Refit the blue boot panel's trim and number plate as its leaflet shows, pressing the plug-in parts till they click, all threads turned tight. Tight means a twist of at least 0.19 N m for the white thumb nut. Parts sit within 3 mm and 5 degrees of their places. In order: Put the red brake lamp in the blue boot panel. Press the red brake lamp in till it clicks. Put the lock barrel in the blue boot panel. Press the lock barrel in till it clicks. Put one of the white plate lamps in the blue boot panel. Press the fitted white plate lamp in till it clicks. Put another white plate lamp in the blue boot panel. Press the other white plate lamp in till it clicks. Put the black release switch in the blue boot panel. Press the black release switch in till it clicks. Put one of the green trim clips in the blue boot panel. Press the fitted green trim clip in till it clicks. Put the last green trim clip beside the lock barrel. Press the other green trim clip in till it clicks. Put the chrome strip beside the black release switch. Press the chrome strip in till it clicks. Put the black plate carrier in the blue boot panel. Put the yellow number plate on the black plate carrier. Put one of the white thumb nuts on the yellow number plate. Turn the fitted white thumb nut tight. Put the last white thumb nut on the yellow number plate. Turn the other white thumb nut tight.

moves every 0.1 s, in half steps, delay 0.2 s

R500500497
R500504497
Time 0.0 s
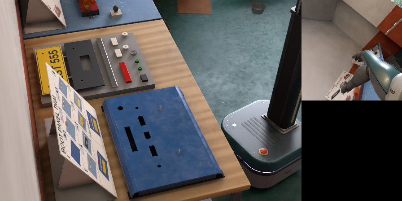C543 R543740739402485489493475597096t515488623i521606624m504606625r487607622l472604602e662737753

R500516497e499518502
R500534497e499536502
R500550497e499548502
R500556497e498548499
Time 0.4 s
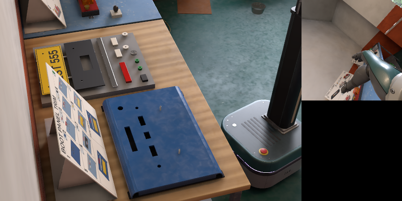C543 R543743739402485489493476597096t515488623i521606624m504606625r487607622l472604602e662740753

R501552498e498546499
R501546498e500544500
R501542498e499544502
R500544497e499546502
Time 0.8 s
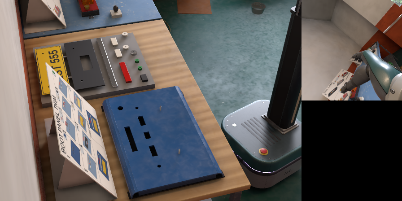C543 R542753739402485489493476597096t515488623i521606624m504606625r487607622l472604602e662747753

R500540497e499546502
R500528497e500538503
hold
hold
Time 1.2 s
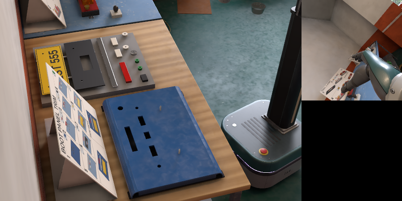C543 R542761739402485489493476597096t515488623i521606624m504606625r487607622l472604602e662757753

hold
hold
hold
B501500501
B504501508
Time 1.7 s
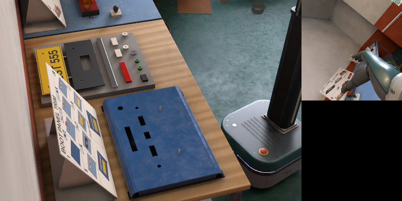C543 R543762739402485489493476597096t515488623i521606624m504606625r487607622l472604602e662759753

B510502520
B518503534
B525504546
B530505557
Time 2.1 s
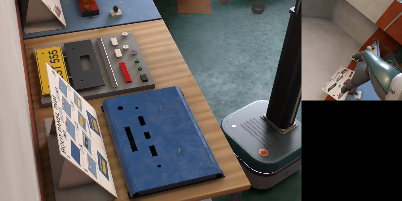C543 R538762732402484484488476596096t515488623i521606624m504606625r487607622l472604602e656759750

B535506566
B539507573
B542508579
B543509583
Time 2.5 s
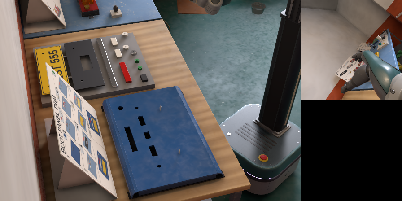C543 R520762699407485467472476593096t515488623i521606624m504606625r487607622l472604602e633759739

B543510584
B543509583
B541509580
B539508575
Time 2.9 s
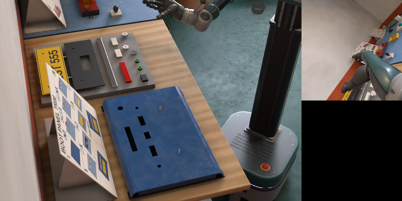C543 R508762658415485449453476585096t515488623i521606624m504606625r487607622l472604602e614759723

B535507567
B531505558
B525504547
B518503535
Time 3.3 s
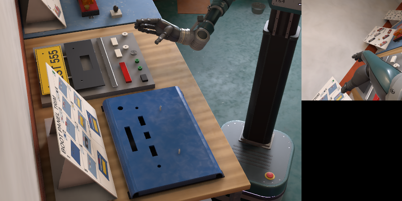C543 R504762616427485433437476574096t515488623i521606624m504606625r487607622l472604602e594759700

B511502522
B505501510
hold
hold
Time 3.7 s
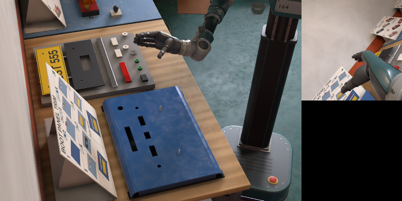C543 R505762597434485427431476568096t515488623i521606624m504606625r487607622l472604602e586759687

hold
hold
R502500497
hold
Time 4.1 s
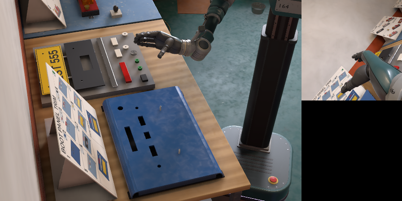C543 R505762598434485427431476568096t515488623i521606624m504606625r487607622l472604602e586759687

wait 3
Ri501500500r500492501l500499501
Ri502500500m501500500r500462496l502480507
Rm502500500r502437471l505448498
Ri502500500m502500500r502448450l507438471
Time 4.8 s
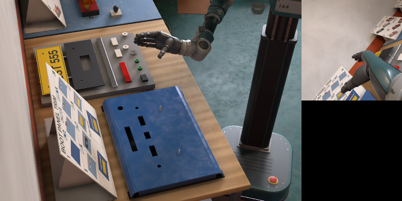C543 R506762598434485427431476568096t515488623i521606624m504606625r487605622l472604602e586759687

Rr502475452l505460452
Rr501496474l502488464
Rl500501483
hold
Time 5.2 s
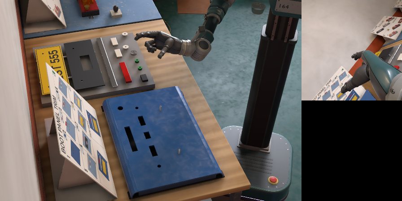C543 R506762597434485427431476568096t515488623i524605624m506606625r489540575l479538577e586759687

Rr500500499
R500496493502498501500l500500499
R499492487503494502500e497502498
R496488478505490506500e498504496
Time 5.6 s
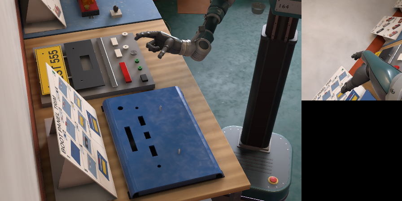C543 R506762597434485427431476568096t515488623i524605624m506606625r490540567l478539560e586759687

R497486470507486507500e497506493
R496480460510482510500e493506493
R496478455513480512500e491508491
R495476449518476513500e491510489
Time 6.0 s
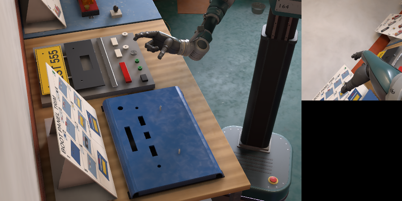C543 R505760594439485422427471563096t515488623i524605624m506606625r490540567l478539560e585760686

R495478445522474514500e492510487
R497480443525474516500e491512486
R497484443530474517500e489512485
R494492446535474516500e489512485
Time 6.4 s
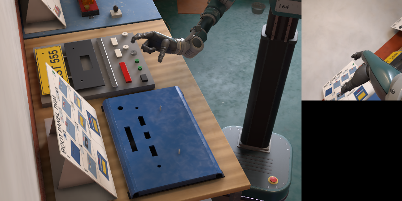C543 R504755582455491411421456544096t515488623i524605624m506606625r490540567l478539560e584762683

R494498451540474516500e489512485
R490508459545476516500e488514482
R486516468549480514500e487514481
R478524479551486512500
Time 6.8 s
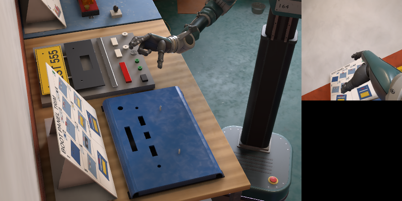C543 R503754572470507405421441520096t515488623i524605624m506606625r490540567l478539560e582764680

R474530491555488510500e485512479
R466538505557492507500e486512478
R462542522558498502500e486512478
R456544537557504499500e486514478
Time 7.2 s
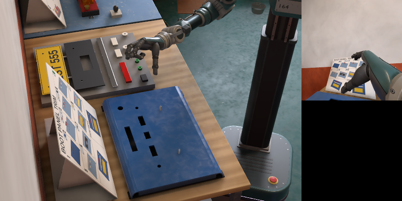C543 R499760568479538410426433489096t515488623i524605624m506606625r490540567l478539560e580767676

R455542552557508497500e486514478
R456542564556510494500e486512478
R461540575553514489500e486510478
R464536585549518486500e486510478
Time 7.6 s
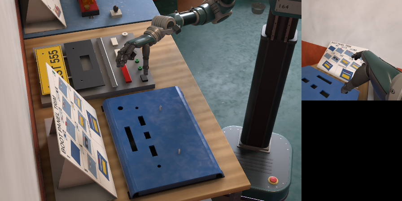C543 R489771577478573435425445463096t515488623i524605624m506606625r490540567l478539560e577770671

R470530589546520484500e488510479
R477524590542520483500e488508479
R486520588537522483500e488506482
R494518584533522482500e487506483
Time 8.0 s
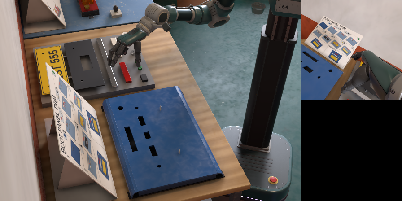C543 R482779596481592466416466458096t515488623i524605624m506606625r490540567l478539560e575772667

R498514578528520481500e489506485
R502510568523518482500e488504486
R507506559519516484500e489502487
R509504549517514487500e491502491
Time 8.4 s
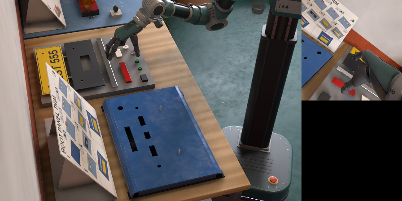C543 R480782612488598486408484464096t515488623i524605624m506606625r490540567l478539560e574774665

R509502536513512489500e493502493
R507502525509508491500e494502495
R505502514
R502500504503502500500
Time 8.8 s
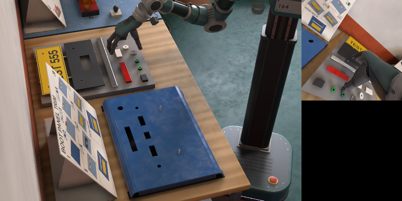C543 R482783623497600498404496473096t515488623i524605624m506606625r490540567l478539560e573774663

hold
hold
hold
hold
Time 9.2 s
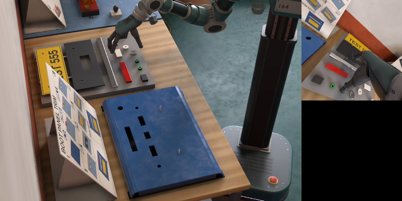C543 R482784624499600500403498475096t515488623i524605624m506606625r490540567l478539560e573774662

R503500500
R506498499
hold
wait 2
R499514494t500503501i500494501m500497500
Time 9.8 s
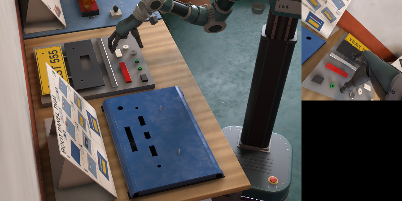C543 R483783624498600500403498475096t515488623i524605624m506606625r490540567l478539560e573774662

R497532490500498500500t500508501i500488501m500491500
R495552486t500512501i500486500m500488500
R495564484500496500500t500511500i500488500m500488500
R495570484t500511500i500488500m500488500
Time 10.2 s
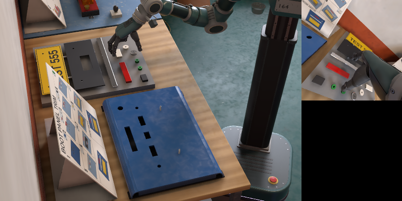C543 R482788623499600500403499475089t515494624i524596626m506600625r490540567l478539560e574775662

R496564485500496500500t500512500i500487500m500488500
R497548488t500514500i500488500m500488500
R499532492500498500500t500512500i500495500m500488500
R501516496t500509500i500496500m500495500
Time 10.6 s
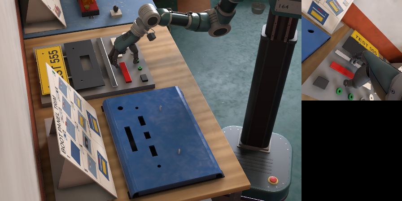C543 R480802620499600500404499472054t515511624i524578625m506583625r490540567l478539560e577777659

Rt500503500m500495500
Rt500503500
Ri500498500r500500499l501500499
Rt501511498i499494499m500494498r500500497l501500498
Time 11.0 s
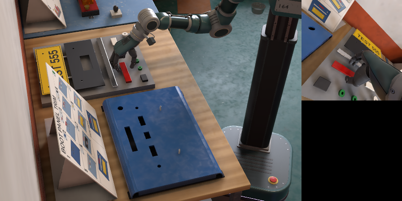C543 R480804620499600500404499472041t515519624i524574625m506575625r490540567l478539560e578777658

Rt500502500i500499500m500498500r500501500l501500500
R501498498t500498500i500502500m500501500
Rr500500501l500500501
hold
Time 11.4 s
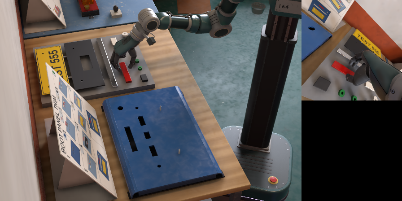C543 R480804620499600500404499472032t516524624i524571625m506571625r490540565l479539559e578777658

R500498500
hold
hold
hold
hold
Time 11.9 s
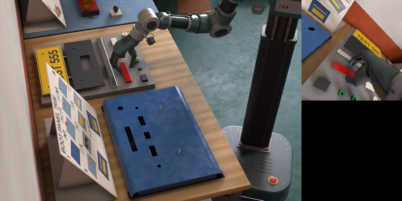C543 R480804620499600500404499472038t515520624i524574625m506574625r490540566l479539560e577777658

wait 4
R503500500
hold
hold
hold
R502506501
R502516504
R503524502500502500500
R503526502
R503522500
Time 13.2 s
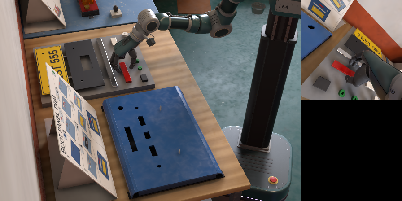C543 R480807620499600500404499472038t515520624i524574625m506574625r490540566l479539560e579777658

R503516500
R501508498
hold
hold
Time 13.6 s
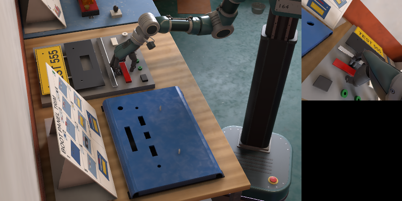C543 R480809620499600499404499473039t515520624i524573625m506573625r490540566l479539560e579778658

R504506498
R507504497t500501500
Rt500505500i500498500m500498500r500500499l500500499
R508502496t501509499i500496500m500496500r500500497l500500497
Rt501509498m500496499l501500497
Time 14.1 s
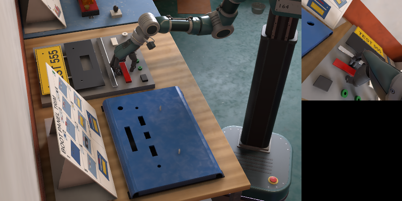C543 R480809620499600499404499473038t515520624i524574625m506573625r490540566l479539560e579778658

Rt501506499r500500497
Rt500493501i500503500m500503500r500500502l500500502
Rm500504501r500500502l500500502
Ri500504500r500500502
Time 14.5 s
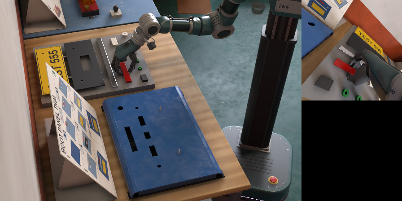C543 R481809620499600499404499473026t515528623i524570625m506569624r490540563l479539557e580778658

Rt500503501i500497501m500496501r500501501l500500501
hold
hold
Rt500505500i500493500m500495500
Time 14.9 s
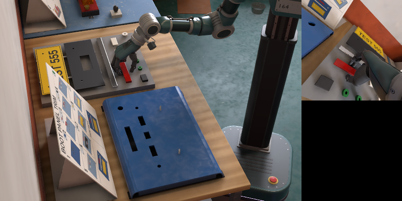C543 R481809620499600499404499473031t515524625i524571626m506570625r490540566l479539559e580778657

Rt500506500i500493500m500495500
Ri500492500m500494500
Rt500505500i500492500m500497500
Rt500503499i500496499m500498499
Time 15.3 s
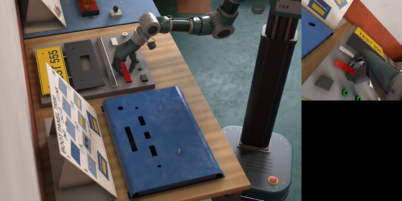C543 R481809620499600499404499473022t515528625i524565626m506565626r490541566l479539559e580778658

Rt500508498i499495498m500497498r500500499l500500499
Rt501512496i499494497m500495497r500500497l501500497
Rm500495498
Rt501511497r500500497l501501497
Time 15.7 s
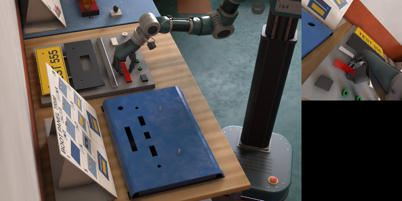C543 R481809620499600499404499473020t515529625i524564626m506564625r490541564l479539558e580778657

Rr500500497l501501497
hold
Rr500500497l500500498
R503502500
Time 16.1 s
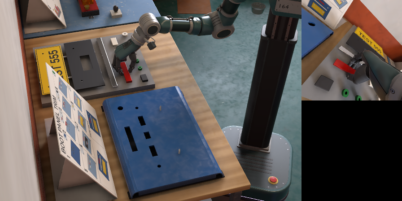C543 R481809620499600499404499473020t515529624i524564626m506564625r490540561l479540555e580778657

R503496500r500501497l500500498
R503486500
R503476500
R503464500r499501499l500501499
R502452497
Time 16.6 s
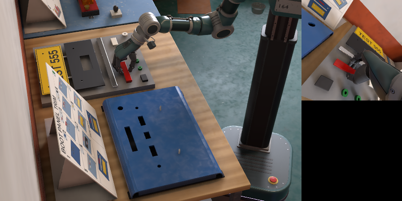C543 R481807620499600500404499473020t515529624i524564626m506564625r491541557l479540552e580778658

R501438488
R504434464r500501499l500501499
R508440434
R512462405
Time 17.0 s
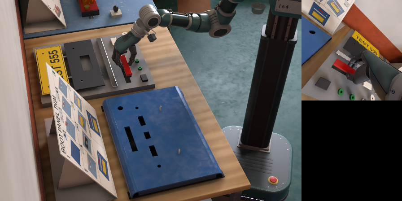C543 R481798619499600500404499473020t515529624i524564626m506564625r490542557l479541551e577777659

R514484389
R515498383
R514500385500498500500
R514500385
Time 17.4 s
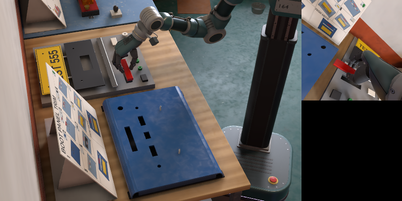C543 R483791600499600500404499473020t515529624i524564626m506564625r490543556l478542551e570778650

R514498385
R514498385
R516498386
R516498386
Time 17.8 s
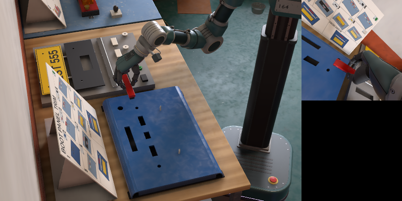C543 R485792576499600500404499472020t515529624i524564626m506564625r490543556l478542551e565780636

R516498386
R516498386
R516498388
R517498391497498500500
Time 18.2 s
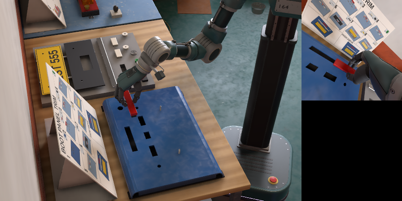C543 R487792553499600500404499472020t515529624i524564626m506564625r490543556l478542551e562779619

R515500400
R513512421
R510524445
R507530473
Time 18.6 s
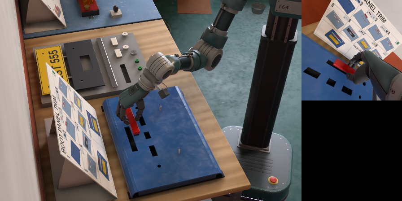C543 R490792532499600499404499471020t515529624i524564626m506564625r490543556l478542551e560776603

R504526491
hold
R503504502
hold
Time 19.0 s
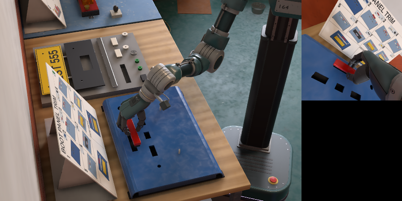C543 R490798526499600499404499472020t515529624i524564626m506564625r490543556l478542551e562775599

hold
hold
hold
R500498503
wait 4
R503496502
hold
Rt502511497i499493498
